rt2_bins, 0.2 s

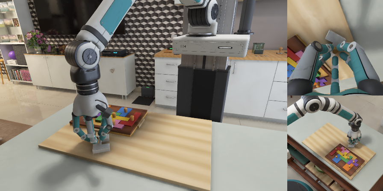R 686 -154 52, 0 0 -100, 31 -95 0, 24, tips 0 -20 147, 19 -6 147, 12 16 147, -12 16 147, -19 -6 147. Camera 1006 219 376, -79 -47 -38, -50 87 -3

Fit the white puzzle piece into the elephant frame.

0 128 128 121 128 128 128 232 128 130 128 126 129 128 126 125 128 130 126 128 130 129 128
